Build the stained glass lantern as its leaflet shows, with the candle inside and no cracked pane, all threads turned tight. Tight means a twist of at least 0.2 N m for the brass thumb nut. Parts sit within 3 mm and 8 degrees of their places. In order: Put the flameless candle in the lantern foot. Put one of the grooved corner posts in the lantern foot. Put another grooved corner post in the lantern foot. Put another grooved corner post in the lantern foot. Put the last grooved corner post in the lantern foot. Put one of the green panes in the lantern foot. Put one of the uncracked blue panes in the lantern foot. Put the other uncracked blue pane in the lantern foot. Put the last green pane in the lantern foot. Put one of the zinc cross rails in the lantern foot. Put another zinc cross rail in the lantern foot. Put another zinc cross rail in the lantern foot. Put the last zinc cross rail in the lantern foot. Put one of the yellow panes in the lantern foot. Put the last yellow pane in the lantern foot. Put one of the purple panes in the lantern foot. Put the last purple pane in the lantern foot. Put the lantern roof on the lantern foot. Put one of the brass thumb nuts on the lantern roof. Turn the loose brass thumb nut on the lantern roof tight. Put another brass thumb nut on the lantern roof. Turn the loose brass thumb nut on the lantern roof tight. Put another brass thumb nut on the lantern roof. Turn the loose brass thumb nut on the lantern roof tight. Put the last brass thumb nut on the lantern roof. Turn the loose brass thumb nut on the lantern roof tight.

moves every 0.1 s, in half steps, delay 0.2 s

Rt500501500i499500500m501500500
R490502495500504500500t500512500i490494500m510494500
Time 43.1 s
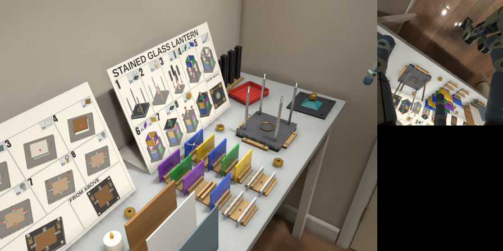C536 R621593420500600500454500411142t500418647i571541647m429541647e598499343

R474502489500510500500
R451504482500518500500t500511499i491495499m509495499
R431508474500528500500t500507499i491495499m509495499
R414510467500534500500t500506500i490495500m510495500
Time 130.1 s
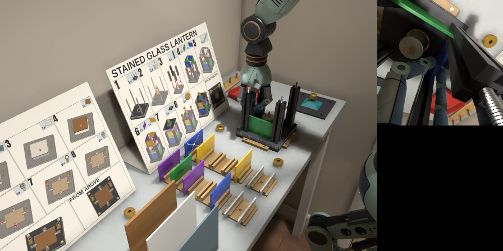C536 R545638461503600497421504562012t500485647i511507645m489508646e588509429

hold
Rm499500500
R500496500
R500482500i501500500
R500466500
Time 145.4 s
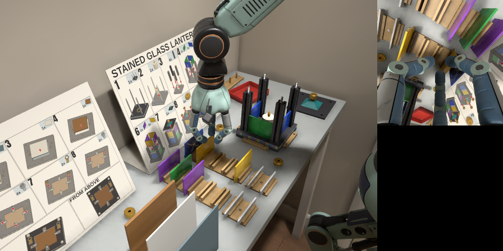C536 R507627409501600501421501562020t500482647i515509646m484509646e575512409

R446524484
R464516490
R482510495
hold
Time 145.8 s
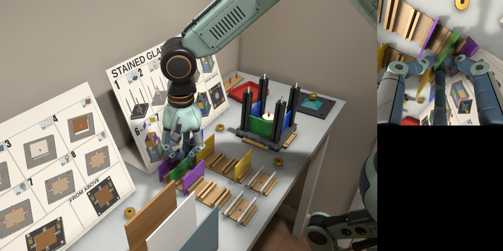C536 R491633404501600500421501562020t500482647i515509646m484509646e563523407

R500500500
hold
hold
R501508499
R501516499
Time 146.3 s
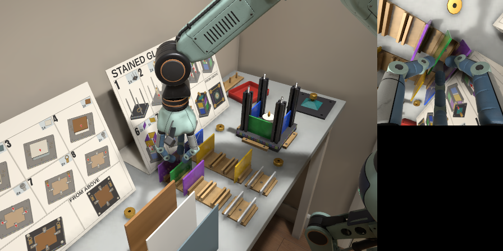C536 R489635403500600500421500562020t500482647i515509646m484509646e561525407

R501520499
R500520500
R500518500
R500516500
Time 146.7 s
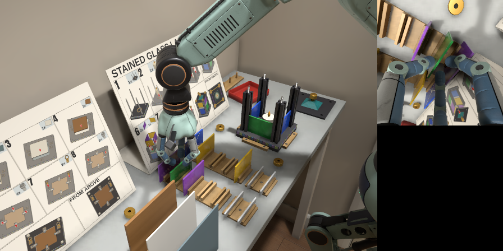C536 R489637403500600500421500562020t500482647i515509646m484509646e560526406

R500512500
hold
hold
Rt500505500i496498500m504498500
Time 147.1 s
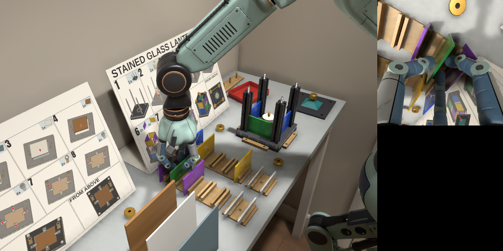C536 R489641403500600500421500562020t500482647i515509646m484509646e559528406

hold
Rt500505500i496498500
Rt500505500i496497500m504498500
Rt500505500i496497500m504498500
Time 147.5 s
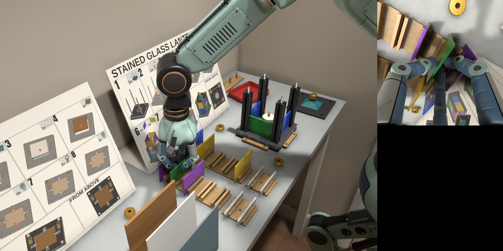C536 R489641403500600500421500562015t500485647i513508647m486508646e559528406

Rt500505500i496497500m504498500
Rt500500499i500499500m504497500
Rt500499499i501500499m504496500
Rm505496499
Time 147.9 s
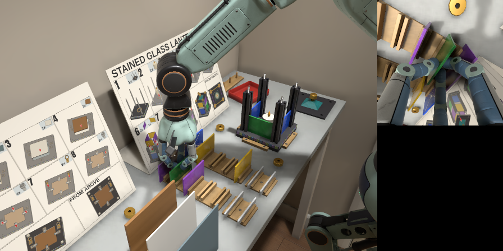C536 R489641403500600500421500562007t500489648i510506647m490507647e559528406

Rm505496499
Rt500507497i493495496m506496495
Rt500512494i486492492m511492491
Rt500516492i482489489m515490488
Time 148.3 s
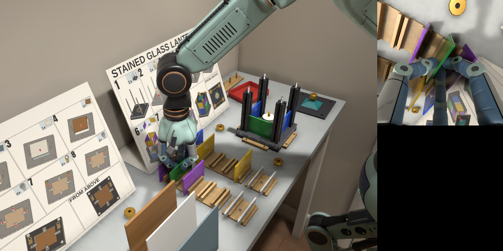C536 R489641403500600500421500562006t500487647i511506646m494505647e559528406

Ri485491491
Ri485491491m514490490
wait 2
R500482500
R500464500
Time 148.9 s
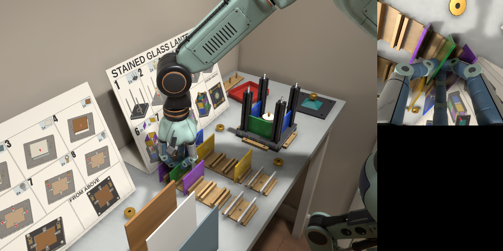C536 R489641403500600500421500562000t500490646i506504645m495504646e559528406

R501446499500498500500
R504434502500496500500i486491490m515490489
R519432509500488500500
R539438519500476500500
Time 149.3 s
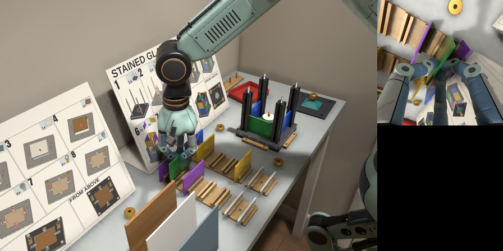C536 R489632403500600500421500561000t500490646i506504645m495504646e562524406

R561448531500462500500
R577456538499450499500
R586458544499444499500
R588458544500444497500
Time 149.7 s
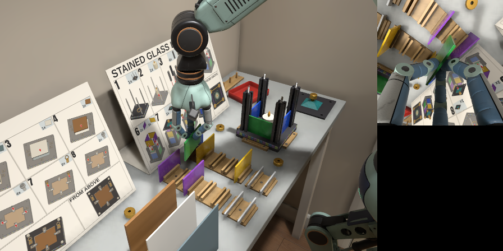C536 R499619408499600500409499542000t500490646i506504645m495504646e573514408

R587458543501444499500
R587456543501442499500
R588458544500444497500
R587458545500444497500
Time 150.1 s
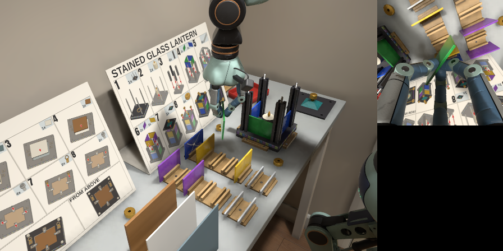C536 R519610418499600500400499500000t500490646i506504645m495504646e591503411

R585460550500446497500
R581462556503450497500
R576464566503452497500
R570468572502458496500
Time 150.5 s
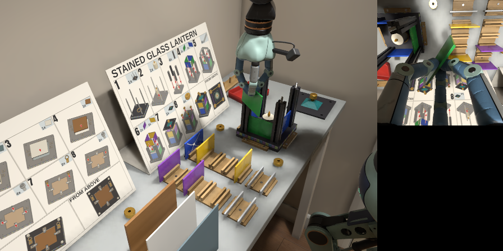C536 R538601428499600500409499459000t500490646i506504645m495504646e609497410

R561474580502464496500
R555478585503470494500
R551480586504474496500
R545484583504476496500
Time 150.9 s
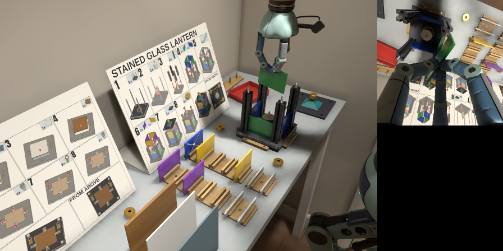C536 R552595444500600500425500433000t500490646i506504645m495504646e620494406

R536500567504480496500
R524518548503486497500
R514528528
R505530512501498499500
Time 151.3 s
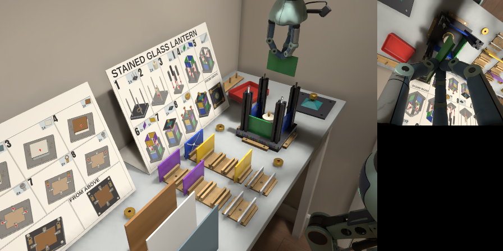C536 R561593460501600502438503422000t500490646i506504645m495504646e619494406

R503520503
hold
hold
hold
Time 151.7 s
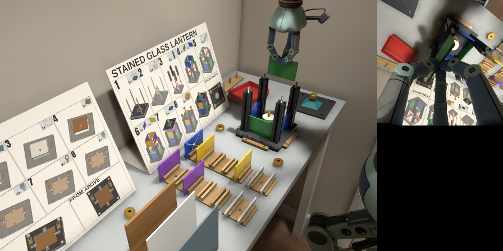C536 R563598463502600503439503421000t500490646i506504645m495504646e616495408

R497508500500498500500
R497518500
R499520499500498500500
R500518497
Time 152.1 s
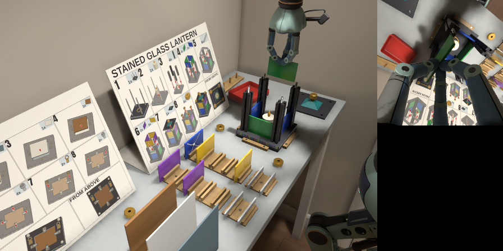C536 R562600463502600503440504420000t500490646i506504645m495504646e616495408

R500516500
R499514501
R500508500
hold
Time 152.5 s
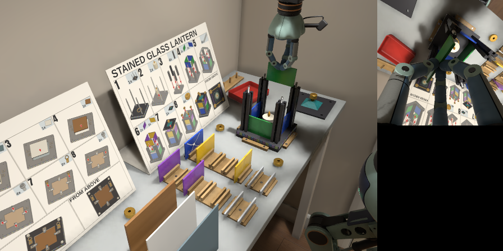C536 R562603463502600503440504420000t500490646i506504645m495504646e615495410

hold
R500500500
R500502500
R500516500
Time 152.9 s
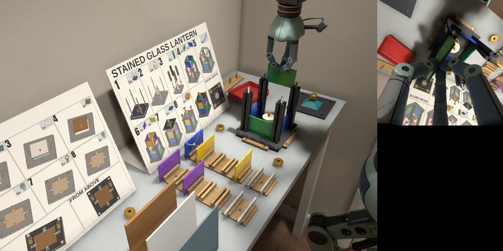C536 R562604463502600503440504420000t500490646i506504645m495504646e614495410

R500534500
R497554500
R497570500
R499584499
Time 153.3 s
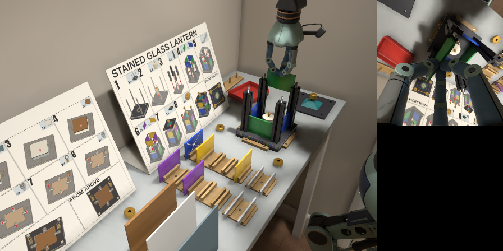C536 R562609463502600503440504420000t500490646i506504645m495504646e613496412

R500588500
R500578500
R500560500
R501542499
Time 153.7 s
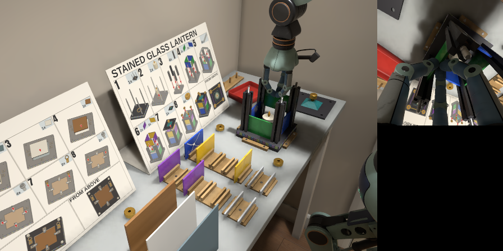C536 R562628463502600503440504420000t500490646i506504645m495504646e603500420

R501528499
R500512500
hold
R500500500
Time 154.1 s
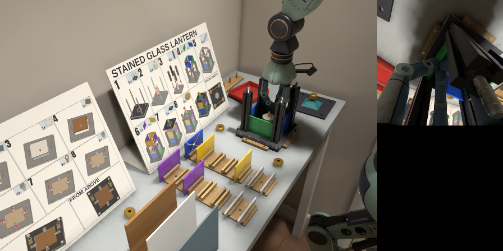C536 R562636463502600503440504420000t500490646i506504645m495504646e597503425

hold
Rt500511494i490493493m512492492
Rt500504498i496498498m504497498
Rt500499500i501501500m499501500
Rt500497500i503502500m497502500
Rt500496500i504502500m496502500
hold
Rm497501500
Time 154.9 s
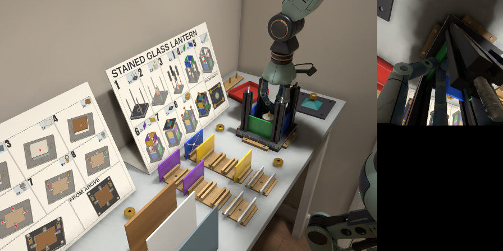C536 R562636463502600503440504420006t500487647i508506645m493506646e597503425

Ri503501501m496501500
Ri503501501
Rm497501501
R500498500i502500501
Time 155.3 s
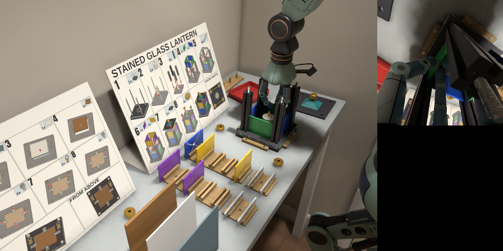C536 R562636463502600503440504420012t500485647i511507645m489507646e597503425

R500486500i502500501
R500472500
R500452500
R500438500
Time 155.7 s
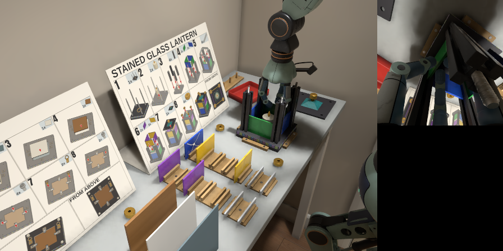C536 R562634463502600503440504420015t500484647i513508646m487508647e598503425

R500426500
R500422500
R499426501
R500438500
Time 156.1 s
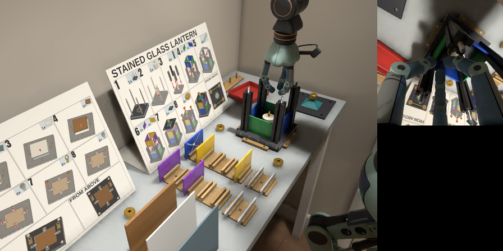C536 R562620462502600503440504420015t500484647i514508647m487508647e606499418

R500456500
R500470500
R499484501
hold
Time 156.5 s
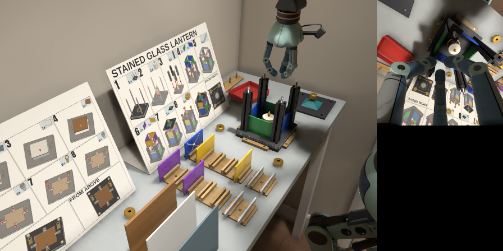C536 R562607462502600503440504420015t500484647i514508647m487508647e613496412

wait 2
Rt500499500m499500500
Rt500490503i508505503m491505503
Rt500469506i527516506m473515506
Rt500448503i545526503m455526503
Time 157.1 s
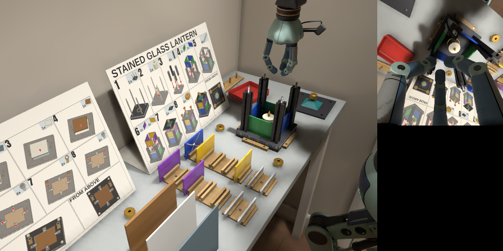C536 R562606463502600503440504420015t500484647i514508647m487508647e613496411

Rt500447497i549528497m451528497
Rt500464495i536521494m464521494
Rt500480495
Ri507504497m493504497
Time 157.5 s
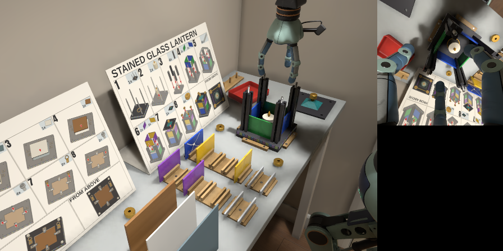C536 R562606463502600503440504420106t500437651i552530652m448530652e613496411

hold
hold
R497488494500502500500t500506500i495497500m505497500
R497480484500506500500t500514500i489494500m510494500
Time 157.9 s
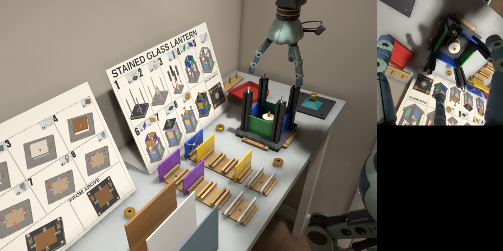C536 R562606463502600503440504420142t500417647i571541647m429541647e613496411

R493490466500514500500m510494500
R488506448499522501500t500510500i491495500m509495500
R484516428500530503500t500506500i490494500m509495500
R480520413500538503500t500505500i490494500m510495500
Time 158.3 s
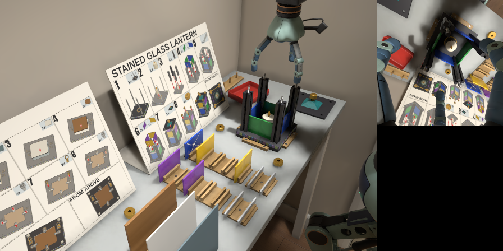C536 R561604459502600503436504423126t500429647i561535647m438536647e615495409

R479522405497542503500t500505500i490494500m509495500
R477524403497542503500t500506500i490494500m509494500
R477526400497542503500t500507500i490494500m510494500
R478526401497544503500t500508500i490494500m510494500
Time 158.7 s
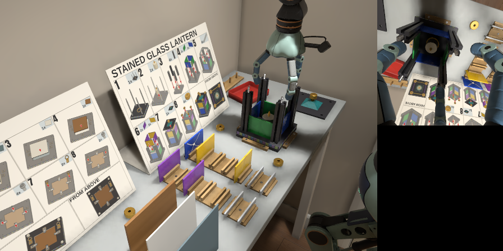C536 R557608441501600503418503443105t500436647i550529647m449530647e618494407

R477528403497548503500t500509500i490494495m510494497
R476532405497554503500t500509500i490494491m510494493
R476536417497562503500t500509500i489494487m510494489
R479536432497564503500t500509498i490494490m511494488
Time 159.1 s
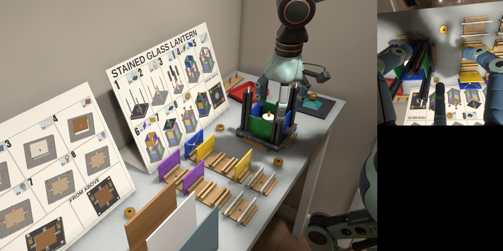C536 R552614419501600502403501474081t500445647i539522646m460523646e617495408

R484530452496552501500t500512492i490495494m510495492
R489524470496538501500t500512489i491495498m509495496
R490524477499536501500t500512488i489494499m508495499
R490532477499540501500t500511492i491495499m511494499
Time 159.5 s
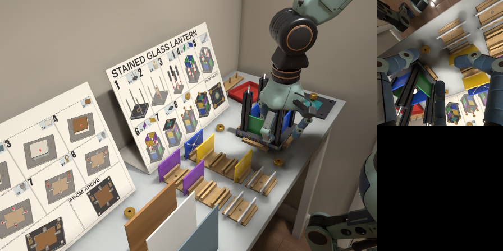C536 R548621404501600501402500518053t500457645i526515633m473515634e608497408

R487554474499544501500t500508496i495497500m505497500
R486574472500546500500t500506499i497498500m505497500
R490580480500532500500t500505500m503498500
R496578490499518501500t500505500
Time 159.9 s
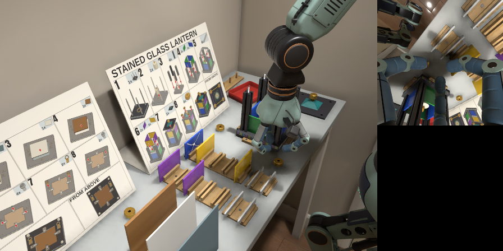C536 R545629399500600500412500547028t500472633i516509632m483510633e599499407

R500560497t500507500
R501538499t500506500
R501520499t500505500
Rt500501499i498499499m502499499
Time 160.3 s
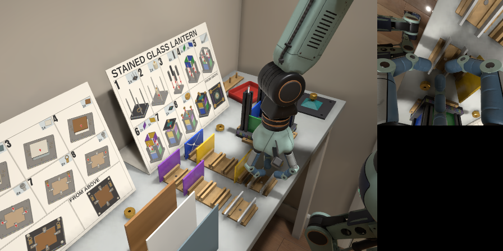C536 R544645396501600500421500561020t500478633i514508633m486508633e584506405

Rt500503498i494497497m505497497
Rt500502500i499500500m499500500
R499500501i501501501m498501501
R500510503t500500501
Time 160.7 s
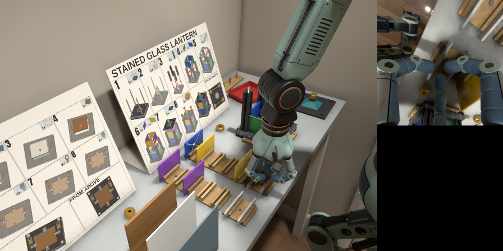C536 R544648395500600500421500561015t500483632i513507632m488507632e582508405

R501522504
R501524504i501500500
R501522501
R500514500
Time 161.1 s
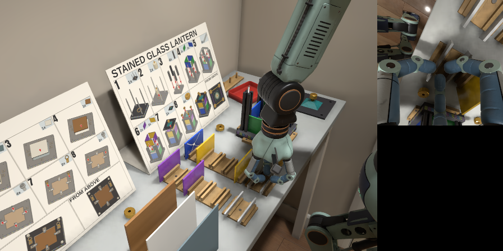C536 R544650396500600500421500561016t500484632i513508633m486508633e579509405

hold
R500500500
Rt500505500i496498500m504498500
hold
Ri496498500m505498500
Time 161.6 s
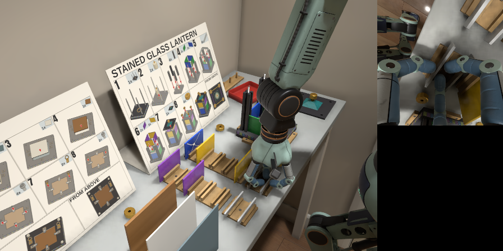C536 R544653396500600500421500561016t500484632i514508633m486508633e577511405

Rt500504500i496497500m505497500
Rt500499500i496497500m505497500
Ri495497500m505497500
Ri495497499m505496499
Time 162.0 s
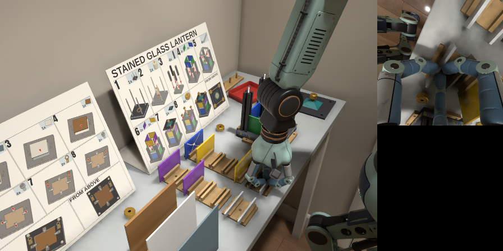C536 R544653396500600500421500561007t500488633i510506633m490506633e577511405

Rt500503499i499499498m502498498
Rt500506497i496497495m504497495
Rt500508496i493496493m507496493
Rm508495493
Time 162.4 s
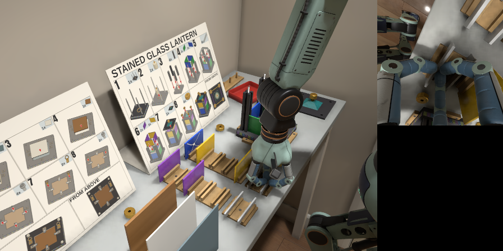C536 R544653396500600500421500561004t500487633i507504634m494504634e577511405

Ri493495494
hold
hold
R500484500
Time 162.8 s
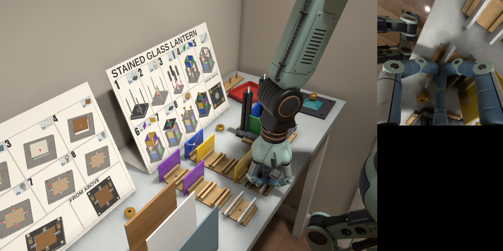C536 R544653396500600500421500561002t500489633i506505632m494504632e577511405

R501464501
R505452509
R510444518
R520434531
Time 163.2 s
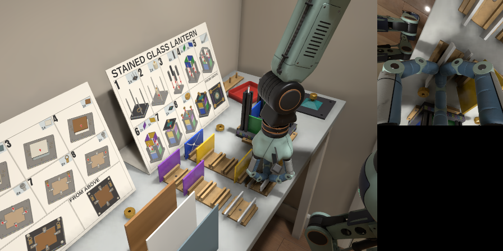C536 R544648397500600500421500561002t500489633i506505632m494504632e580509405

R529426544
R536420551
R537418556
R535422563
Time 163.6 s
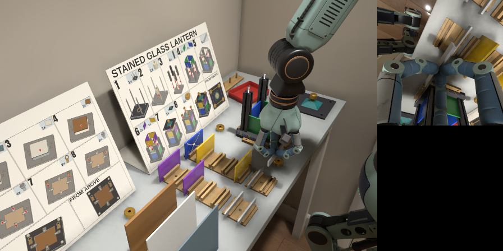C536 R549633404499600500421500561002t500489633i506505632m494504632e596500408

R533428570503500500500
R531438582
R529450589504500502500
R525462593
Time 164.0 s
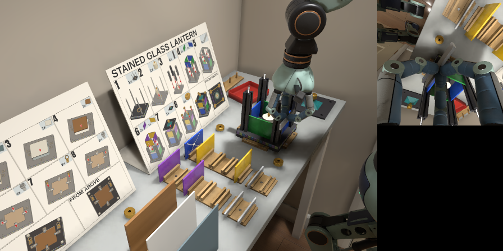C536 R557616419498600500421499561002t500489633i506505632m494504632e618495408

R524472595504500502500
R517480582507500502500
R514488566
R509506540
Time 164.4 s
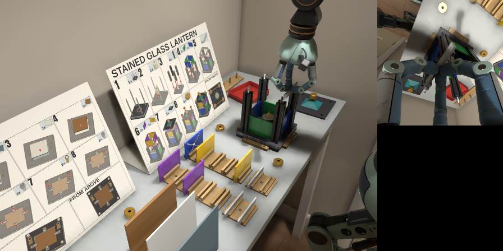C536 R562608438496600501421496561002t500489633i506505632m494504632e625494404

R506518522503502500500
R501514507
hold
R500500500
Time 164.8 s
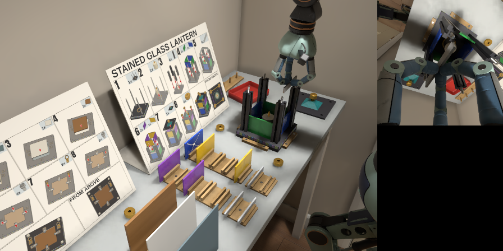C536 R564610446496600503421495561002t500489633i506505632m494504632e622494404

hold
R500502500
R501508501
R503516503
R501522501
